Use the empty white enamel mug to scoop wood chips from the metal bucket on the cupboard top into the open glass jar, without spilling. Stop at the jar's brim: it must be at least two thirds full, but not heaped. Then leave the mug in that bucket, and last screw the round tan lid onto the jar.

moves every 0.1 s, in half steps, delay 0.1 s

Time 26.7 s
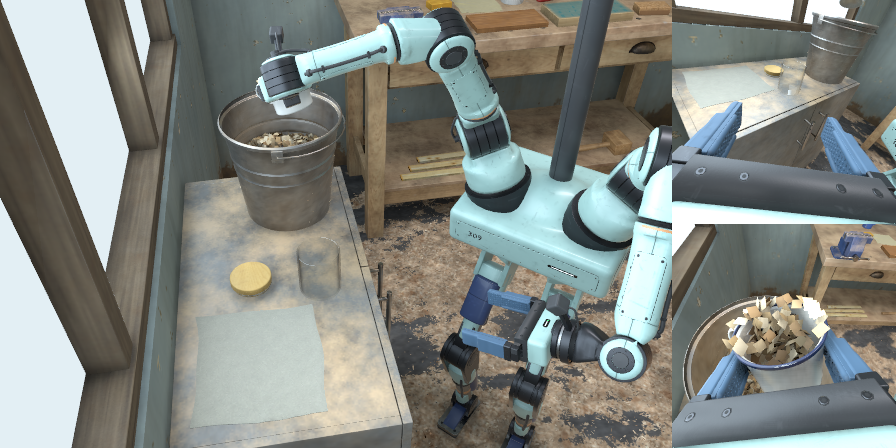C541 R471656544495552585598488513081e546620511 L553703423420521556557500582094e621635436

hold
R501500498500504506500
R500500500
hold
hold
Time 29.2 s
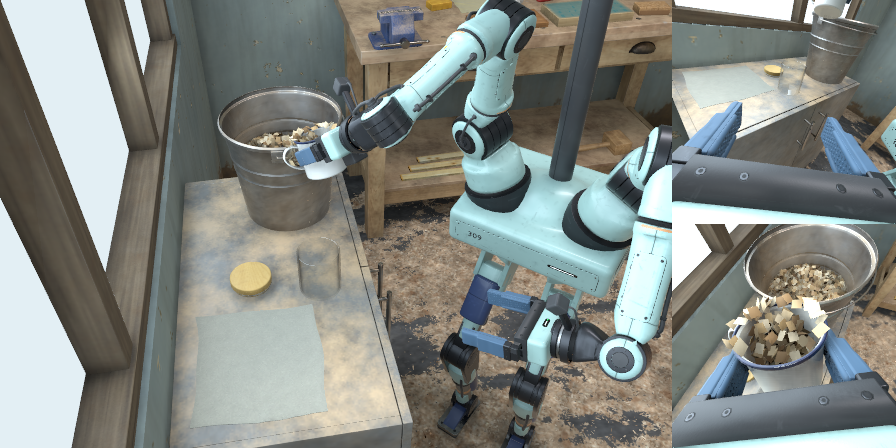C541 R488669497448561560574498567081e571613511 L553703423420521556557500582094e621635436

R526582420495464496500e523510478
R524580424496464499500
R525578428498466499500
R522574438493472494500
R519570449488478484500
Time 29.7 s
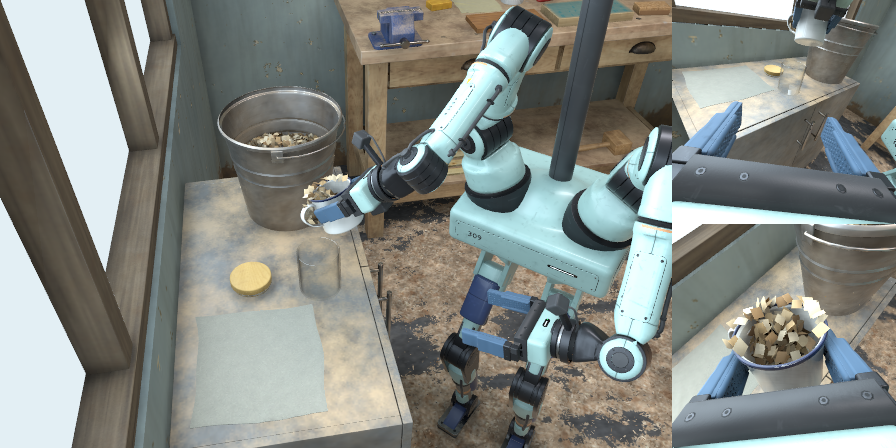C541 R494687479434563542553499585081e577617504 L553703423420521556557500582094e621635436

R512558468483486472500
R508544486482494468500
R502530499481500465500
R503524503482502463500
R501522502482502463500
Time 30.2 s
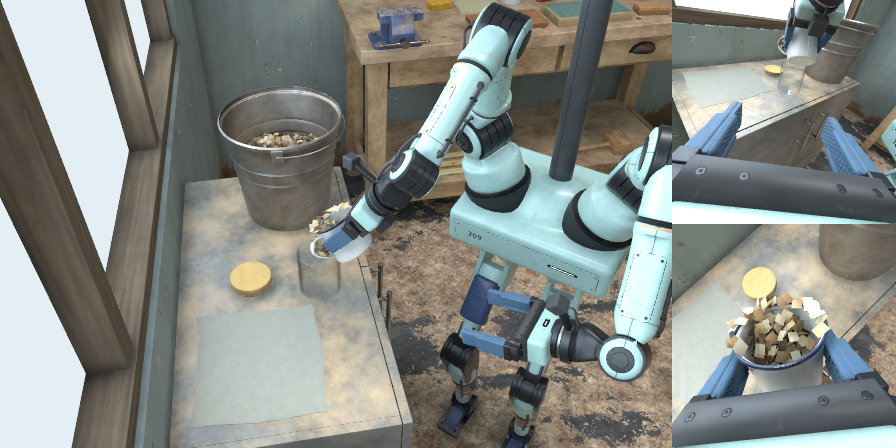C541 R496699474450582527546499589081e566615509 L553703423420521556557500582094e621635436

R502520501482500463500
R500520500481500465500
R500518500481500465500
R500514500481500465500
R499512502482500463500
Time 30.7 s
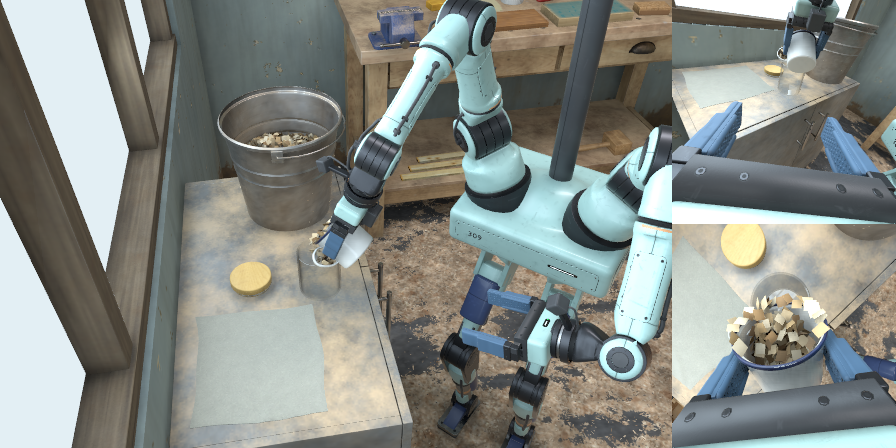C541 R496704474473595515546499589081e556614516 L553703423420521556557500582094e621635436

R498508501482500463500
R496506501481500465500
R496502501481500465500
R495502503481500465500
R495500503482500468500
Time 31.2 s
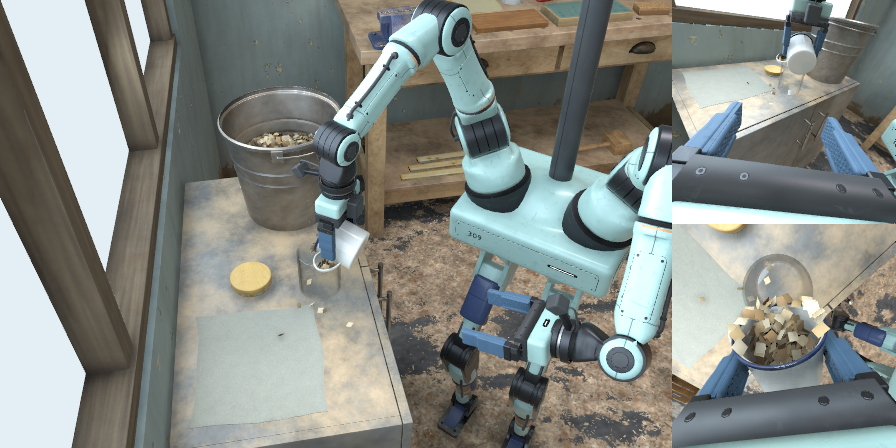C541 R495706474502600501545498589081e545616520 L553703423420521556557500582094e621635436

R495498503486500471500
R498496501487500473500
R498496501487500473500
R498496501487500473500
R495496503487500473500
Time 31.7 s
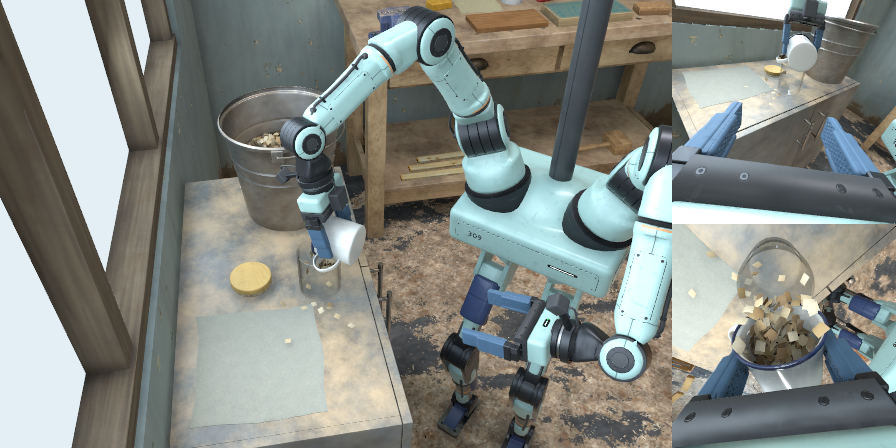C541 R494705474527596489545498589081e537621520 L553703423420521556557500582094e621635436

R495496503486500475500
R495496503485500475500
R495494503485502475500
R495494503487502473500e469530487
R495496503487500473500
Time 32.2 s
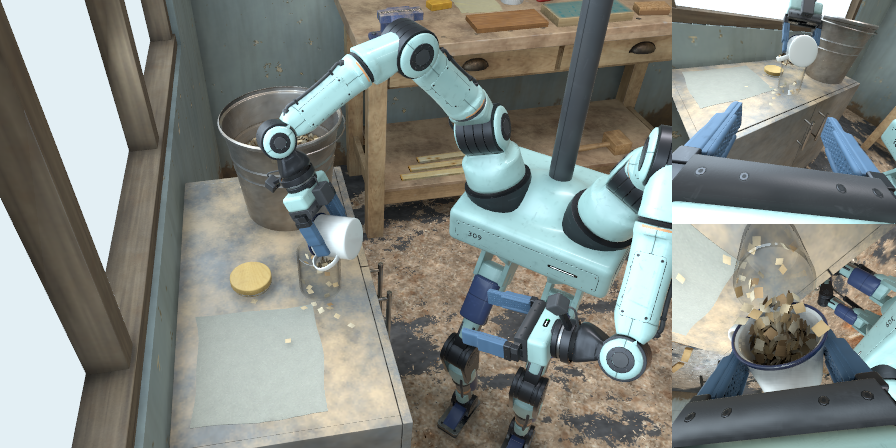C541 R493704475544587479545499589081e531626519 L553703423420521556557500582094e621635436

R495496503487500473500
R493496504487500473500
R492496506487500473500
R493498504487500473500
R493498504486500475500
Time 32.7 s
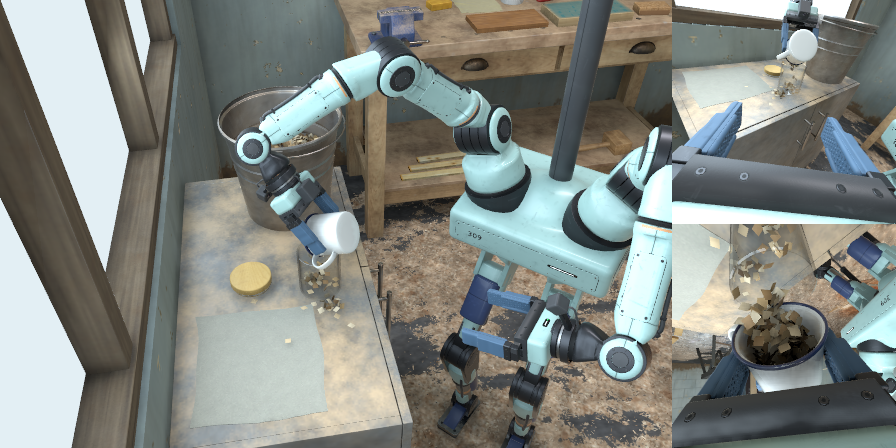C541 R492703476563572471544498590081e521636517 L553703423420521556557500582094e621635436

R493498504488500478500
R493498504491500483500
hold
hold
hold
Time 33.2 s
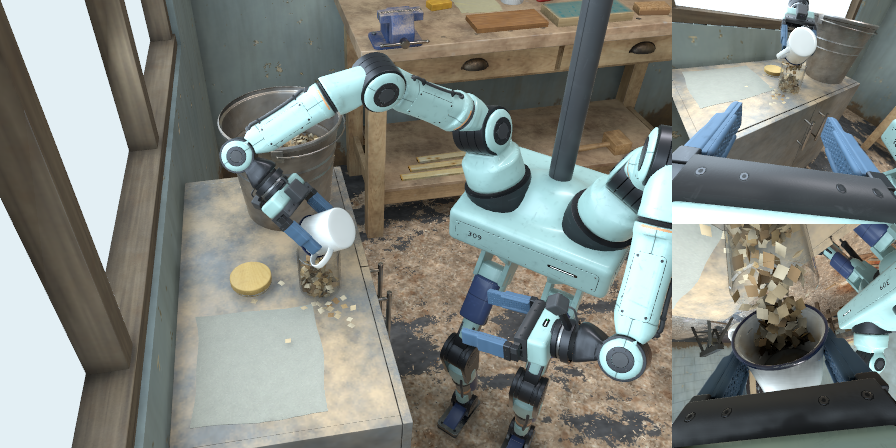C541 R490703476571562466544499590081e516641517 L553703423420521556557500582094e621635436

hold
R500500500498500499500
hold
hold
hold
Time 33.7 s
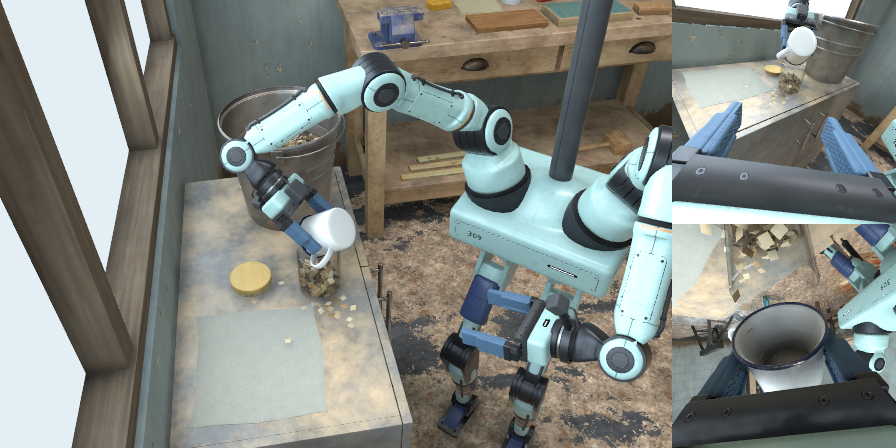C541 R490703476571562466544499590081e516641517 L553703423420521556557500582094e621635436

hold
hold
hold
hold
hold
hold
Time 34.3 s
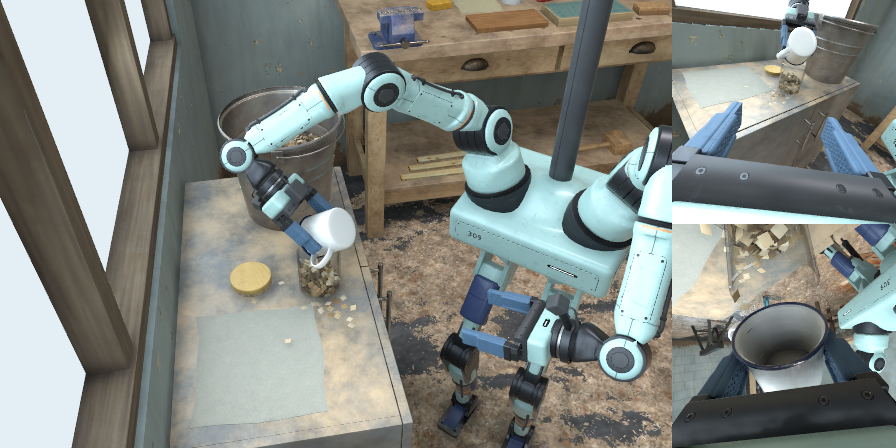C541 R490703476571562466544499590081e516641517 L553703423420521556557500582094e621635436

R500478500
R500454500
R492420500502506501500
R479400500505512504500
R463394504508524507500
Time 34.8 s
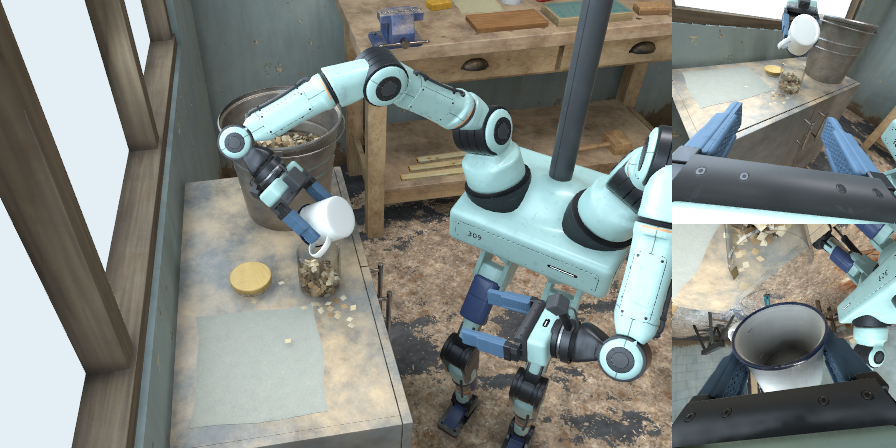C541 R489691476569563464547498588081e518638520 L553703423420521556557500582094e621635436

R452400513512534510500
R449408533512540510500e515470527
R449410552513542512500e519466535
R454418572513542512500
R459426584513542512500
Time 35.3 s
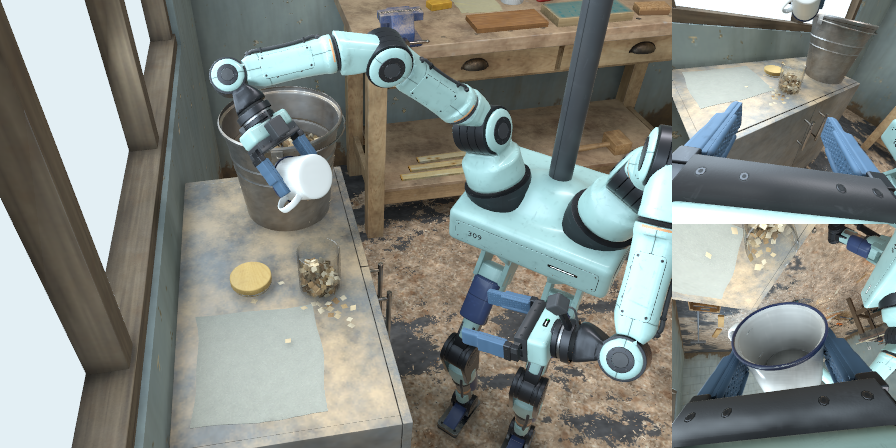C541 R479671483553572454569496572081e521633525 L553703423420521556557500582094e621635436

R461440597513542512500
R461450603515540513500
R462462610515540513500
R462470614515540513500
R464482616513542512500
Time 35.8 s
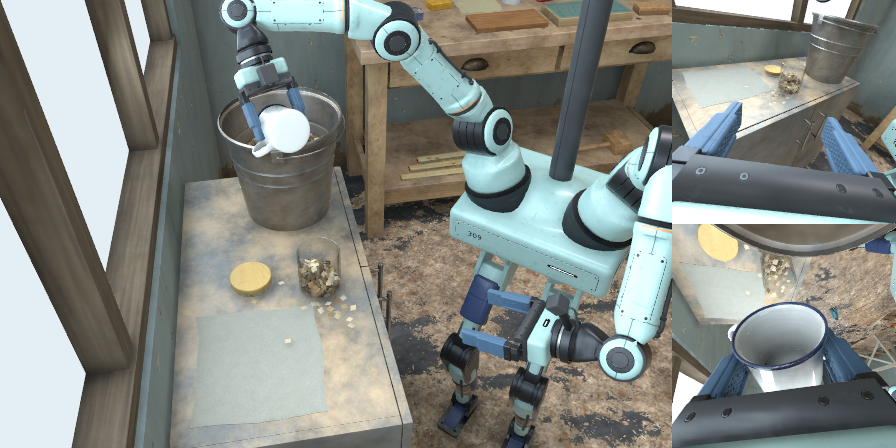C541 R469658509526582449591497542081e527623539 L553703423420521556557500582094e621635436

R463494618513542512500
R463508620515542513500
R466524615514538510500
R479554592507530506500
R494584563499520502500
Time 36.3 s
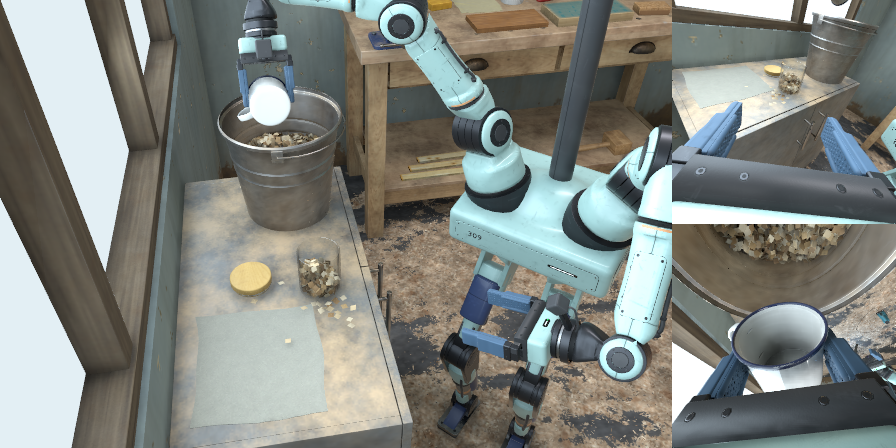C541 R461662535503588453599503512081e531620547 L553703423420521556557500582094e621635436

R508604529492508500500
R515612506488500497500
R519616493487494494500e481512486
R517614491491494495500e473518479
R512602495497496497500
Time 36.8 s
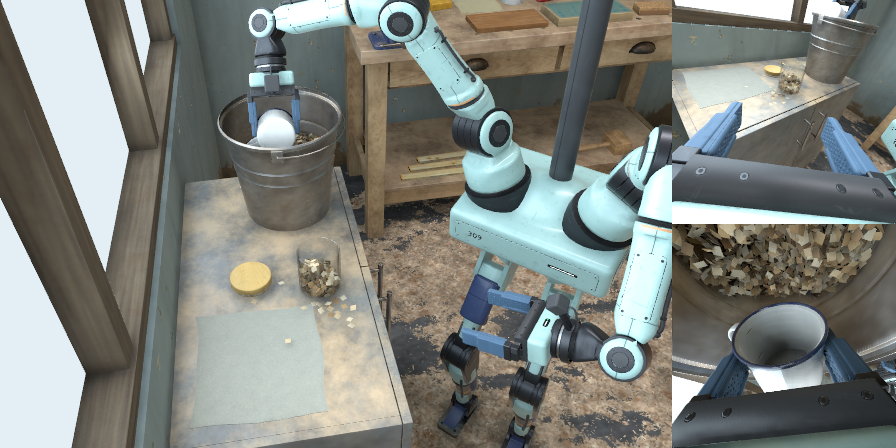C541 R464687538505584446599501511081e530621547 L553703423420521556557501582094e621635436

R509588498502498499500
R505574504508498500500
R503570505510498501500
R500568506514498502500
R500568506516500501500
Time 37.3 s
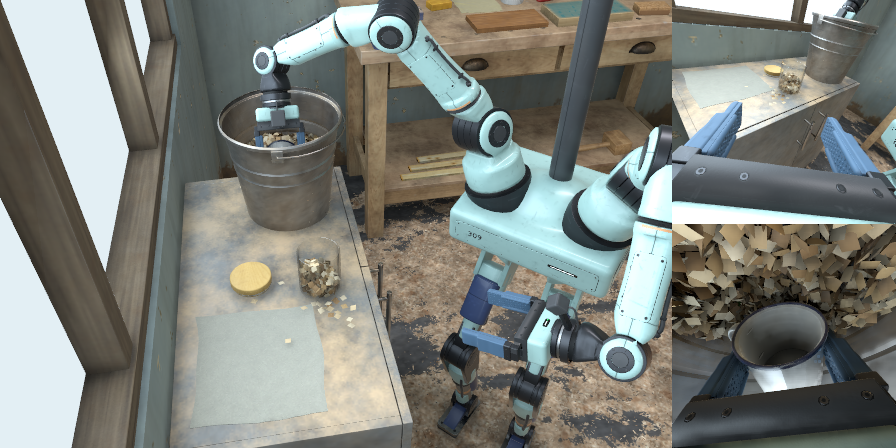C541 R465704538506586450599500512081e526624544 L553703423420521556557500582094e621635436

R500566506525500501500
R497566510529500500500
R493556517537500502500
R487546523541500504500
R485532531546500507500e504504459
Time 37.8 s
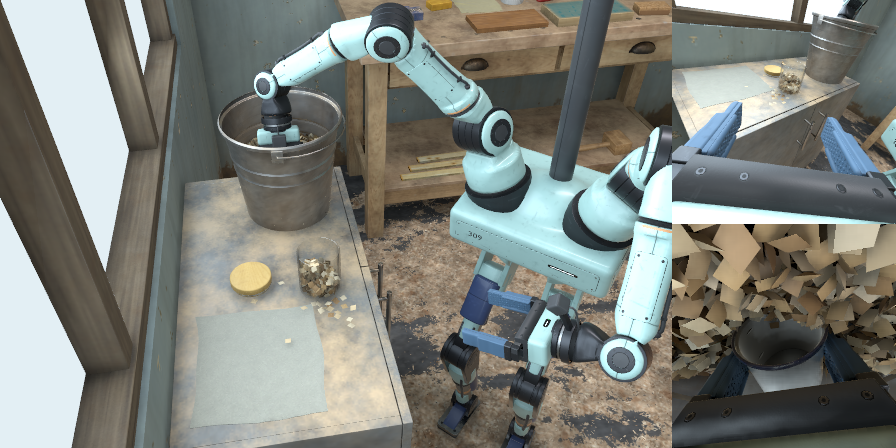C541 R464718540505595468599499512081e523627539 L553703422420521556557500582094e621635436

R483524537546500507500e503504453
R487520538548500506500e504506451
R491516539549502504500e505508449
R495510538549502502500e506512443
R498502537548502501500e506514437
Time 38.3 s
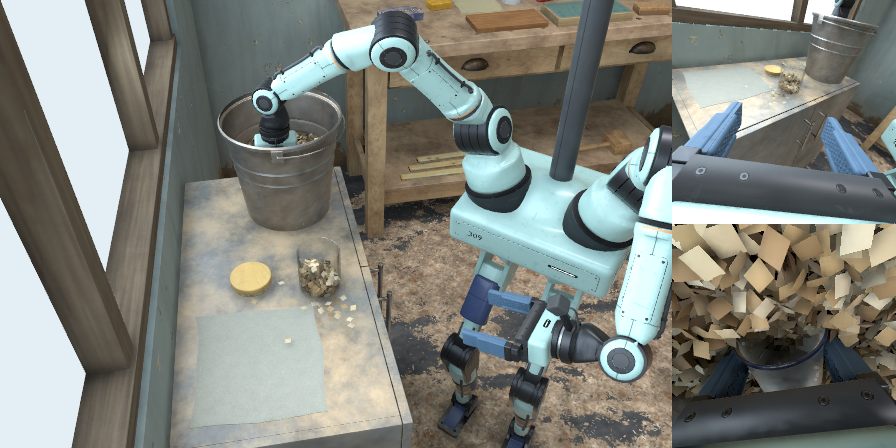C541 R461721546501600505599499512081e525627528 L553703422420521556557500582094e621635436

R499488533548502501500
R498476529549502502500
R498458522549502504500
R497440516545502503500
R496416520541504504500
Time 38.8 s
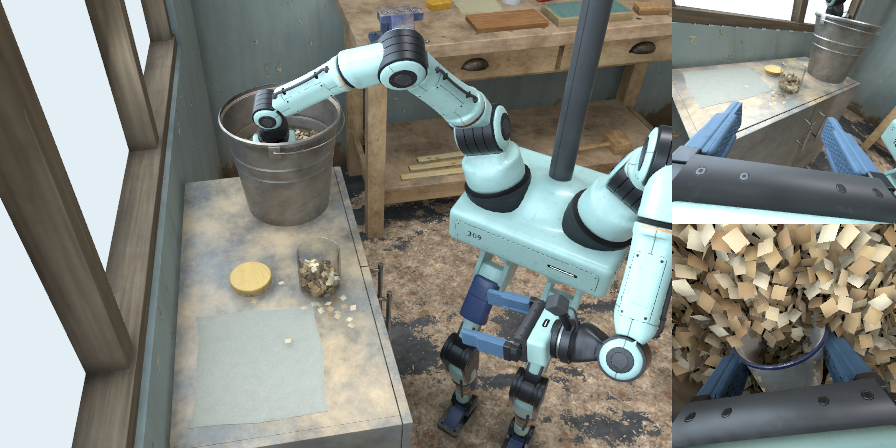C541 R461716551499593536599497511081e527630516 L553703423420521556557500582094e621635436

R497402526535504500500e520506462
R496396528527504502500
R499400525
R504410516494498505500
R510426507477494506500
